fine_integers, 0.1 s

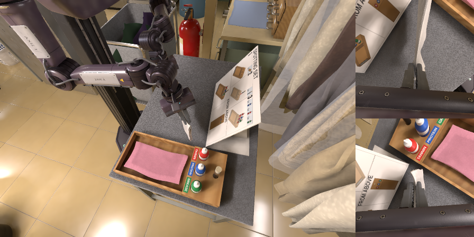R 504 -136 187, 35 0 -94, -64 -73 -24, 4. L 364 -4 187, 34 0 -94, -64 -73 -24, 4. Base. Camera 667 -435 701, -32 47 -83, 87 49 -6
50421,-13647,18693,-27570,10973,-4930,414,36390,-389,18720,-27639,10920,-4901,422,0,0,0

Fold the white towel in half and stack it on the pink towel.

50446,-13650,18680,-27564,11018,-4945,0,36378,-349,18721,-27628,10961,-4905,0,429,3,-1224
